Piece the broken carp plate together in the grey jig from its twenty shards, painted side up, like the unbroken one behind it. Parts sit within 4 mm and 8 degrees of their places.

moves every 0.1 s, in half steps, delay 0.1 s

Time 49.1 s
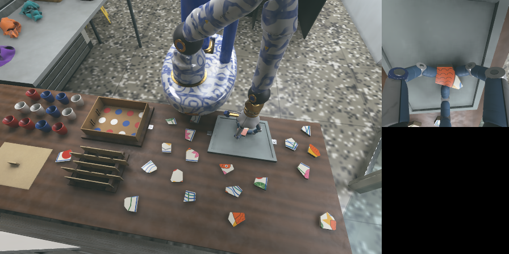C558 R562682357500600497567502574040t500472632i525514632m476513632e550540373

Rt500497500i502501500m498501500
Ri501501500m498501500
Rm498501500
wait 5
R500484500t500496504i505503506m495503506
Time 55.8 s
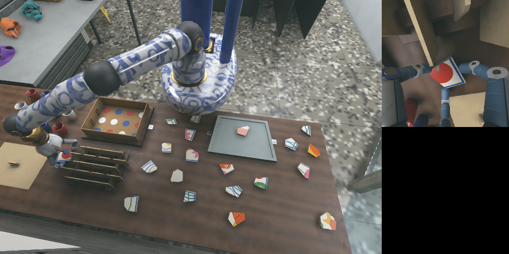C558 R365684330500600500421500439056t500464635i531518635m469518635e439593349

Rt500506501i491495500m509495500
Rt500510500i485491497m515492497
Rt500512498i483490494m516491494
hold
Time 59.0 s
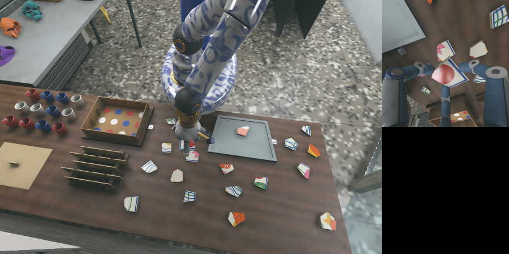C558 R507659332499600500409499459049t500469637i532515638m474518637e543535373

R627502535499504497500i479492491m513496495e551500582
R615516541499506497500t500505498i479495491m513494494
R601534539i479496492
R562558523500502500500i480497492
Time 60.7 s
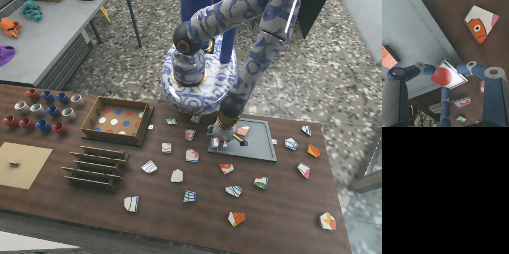C558 R535677341501600502402501483048t500470637i528515637m471517637e560547379

R504500500503520499500
R502500501500510500500i482498493
R500498500
R500498500500500500500i481498493
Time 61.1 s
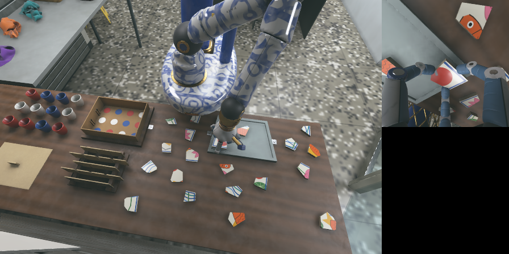C558 R536677341501600502400501492048t500470637i528516637m471517637e560548379

hold
hold
R500500500500498500500i481498493
R500500500500494500500
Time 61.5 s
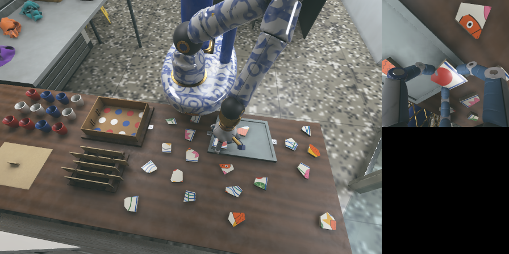C558 R536677341501600503400501492048t500470637i528516637m471517637e560548379

R501500498500494500500
R501502498500496500500
R500506500i482498493
R500508500t500503499m518495492e509510500
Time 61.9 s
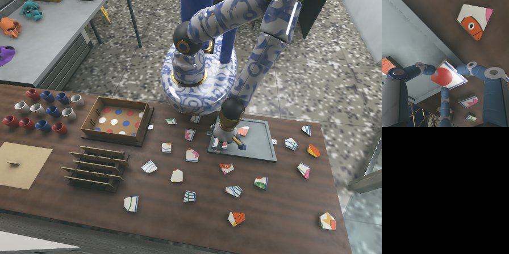C558 R536678341501600503401501489048t500470637i528516637m471517637e560548378

R500508500
R500508500i481498493m519495492
R499508502
hold
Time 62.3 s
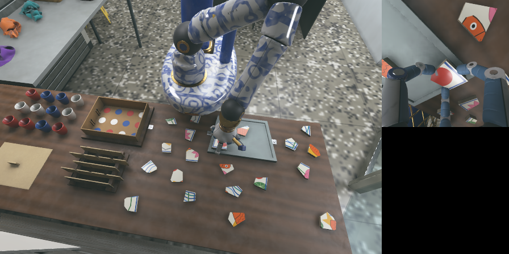C558 R536680341501600503401501489048t500470637i528516637m471517637e562550377

R500502500i482498494
hold
Ri481498493
hold
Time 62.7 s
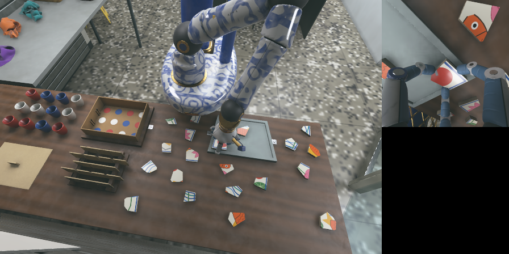C558 R536680341501600503401501489048t500470637i528516637m471517637e562550377

hold
Rt500502499i491498497m510497497
Rt500499500i500499500m501500500
Rt500499501i501500501m499500501
Rt500498502i501501502m499501502
Rt500498504i501502504m499501504
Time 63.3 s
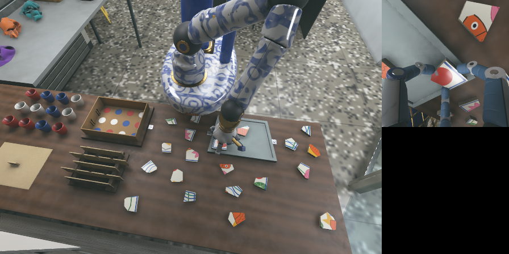C558 R536680341501600503401501489052t500468638i530516638m469518639e562550377

Rm499501503
Rt500499501i500500501
hold
R500500500t500499500i500501500m501500499
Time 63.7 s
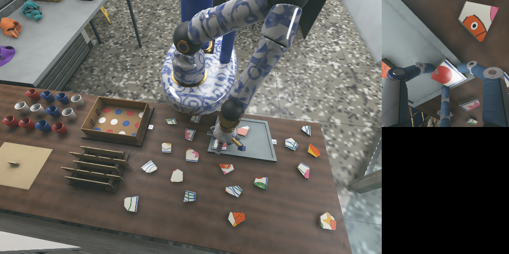C558 R536680341501600502401501489054t500467641i530517640m467519642e562550377

R500498500m501499499
R500496500
hold
R500496500t500499501
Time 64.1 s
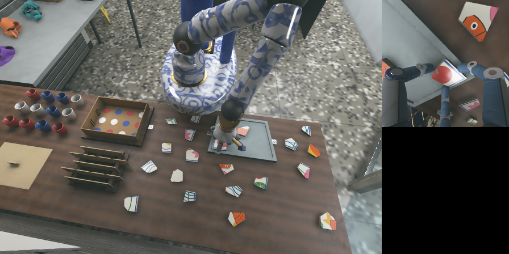C558 R536679341501600503401501489054t500466641i530518640m468518641e561550378

Rt500497500i502501500m499501500
Rt500496500i503501500
Rt500497499i503501500
Rt500498499m499501500
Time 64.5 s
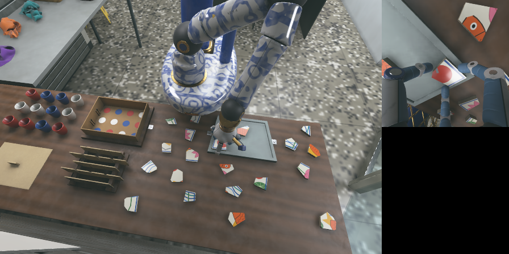C558 R536679341501600503401501489058t500463642i531519640m468519641e561550378

Ri502501500
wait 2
R499488502t500503496i496498495m504498494
R496476498t500505497i497498500m502499500
R487476490500496500500t500506498i492495498m507496498
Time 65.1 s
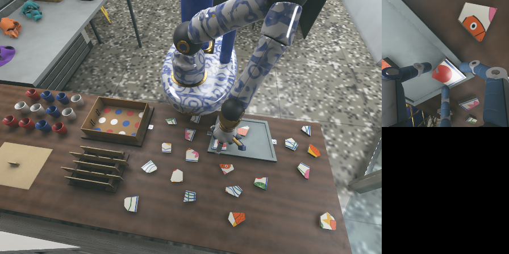C558 R536677341501600503401501489057t500463639i531518638m469518638e560548379

R470484478500492500500t500501498i499499497m501499497
R450492464500486500500t500501499i498499498m502498498
R432496452499480502500t500503500i494497497m506496497
R419498441499474502500t500499499i501501499m499501499e470514436
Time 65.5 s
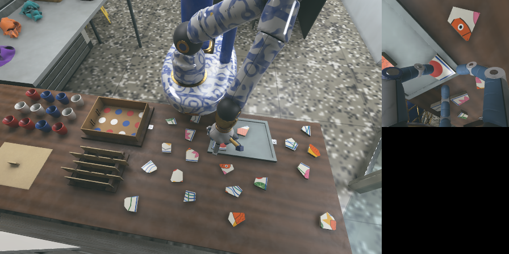C558 R528674335501600502402501481049t500467637i528516636m472516636e556547372

R412498436500470500500t500500499i499499499m501499499e464516429
R412498436500468500500t500504497i495497496m505497496e455516429
R411500436497468501500t500499499i503502500m497502500e450516431
R411502436497468501500i504502500e448520435
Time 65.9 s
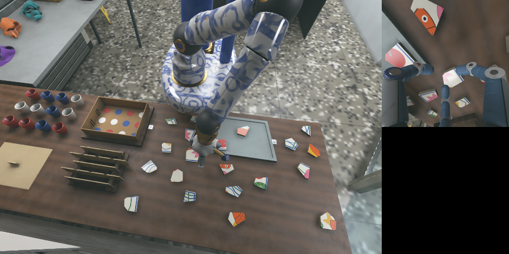C558 R510674322500600502408501460041t500469635i524514634m476514634e547551357

R412504438498470499500e447524437
R422508445498476499500e450526445
R435510453497482501500
R459514469499488502500
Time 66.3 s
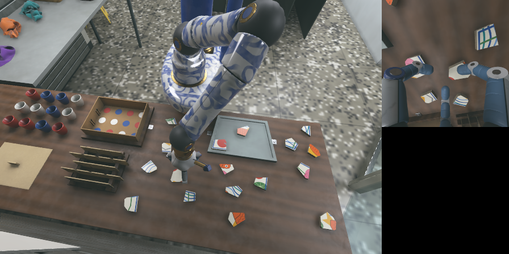C558 R493675310500600501418501443051t500466635i529517635m471517635e536556345

R477518483
R490512493
R496504498498500499500
R500500500
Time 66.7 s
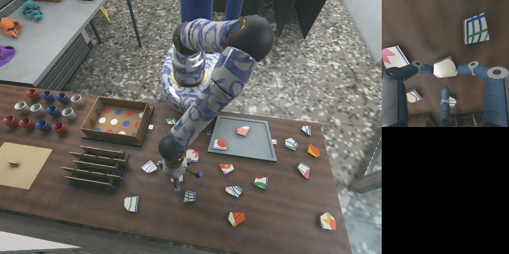C558 R488678306500600500420500440052t500466635i529517635m471517635e534559342

hold
hold
R511510500
R517520501
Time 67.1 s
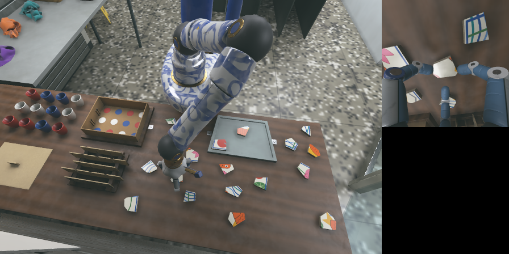C558 R489679306500600500420500440052t500466635i529517635m471517635e534559342

R515524500
R508522501
R502514501
hold
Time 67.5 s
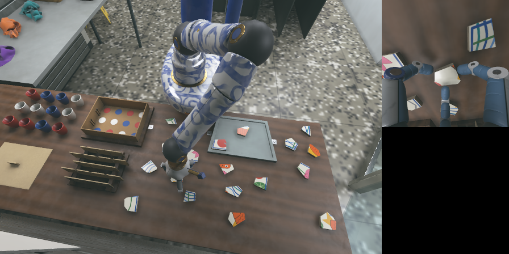C558 R491683306500600500420500440052t500466635i529517635m470517635e534561341

hold
Rt500504498i497499498
Rt500506498i496498498
Rt500505498i496498498
Rt500502499i497498499
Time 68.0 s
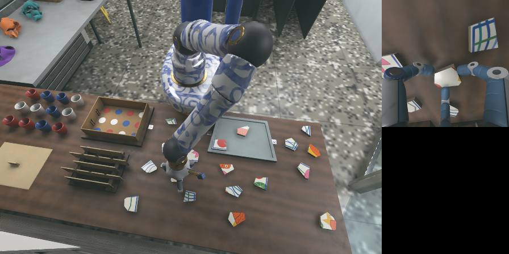C558 R491683306500600500420500440047t500471633i527515633m470517635e534561341

Ri495497500
hold
Rt500496501i499499499m502499499
Rt500499500i496498497m506496498
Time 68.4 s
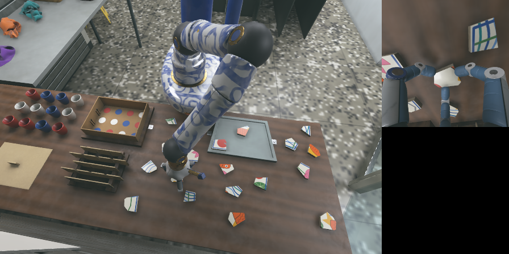C558 R491683306500600500420500440044t500471633i523513633m470517635e534561341

hold
Rt500502498m505497497
Rt500506498i495497499m506497496
Ri495497499m506496496
